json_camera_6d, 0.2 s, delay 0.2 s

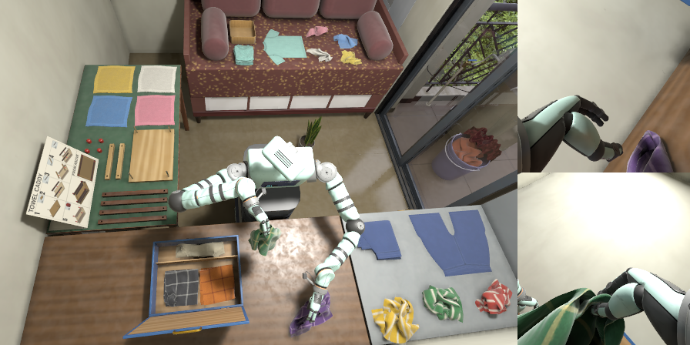R 31 237 1131, 24 90 36, 37 26 -89, 0, tips 13 30 106, 18 42 105, 3 42 106. L 229 645 1308, -25 80 55, 14 -53 84, 41, tips 13 -12 105, 17 -66 106, 3 -66 105. Base. Camera 1580, 9 -45 -89
{"right": {"position": [0.031, 0.237, 1.131], "rotation": [0.896, -0.352, 0.271, 0.371, 0.258, -0.892], "gripper": 0.000, "thumb": [0.013, 0.030, 0.106], "index": [0.018, 0.042, 0.105], "middle": [0.003, 0.042, 0.106]}, "left": {"position": [0.229, 0.645, 1.308], "rotation": [-0.959, -0.282, -0.019, 0.139, -0.529, 0.837], "gripper": 0.041, "thumb": [0.013, -0.012, 0.105], "index": [0.017, -0.066, 0.106], "middle": [0.003, -0.066, 0.105]}, "base": [0.000, 0.000, 0.000]}

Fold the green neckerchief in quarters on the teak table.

{"right": {"position": [0.045, 0.246, 1.125], "rotation": [0.916, -0.308, 0.257, 0.344, 0.273, -0.898], "gripper": 0.000, "thumb": [0.015, 0.053, 0.097], "index": [0.016, 0.028, 0.099], "middle": [0.004, 0.033, 0.102]}, "left": {"position": [0.262, 0.578, 1.302], "rotation": [-0.913, -0.341, -0.224, 0.035, -0.613, 0.789], "gripper": 0.041, "thumb": [0.013, -0.013, 0.104], "index": [0.018, -0.066, 0.105], "middle": [0.004, -0.067, 0.105]}, "base": [0.000, 0.000, 0.000]}
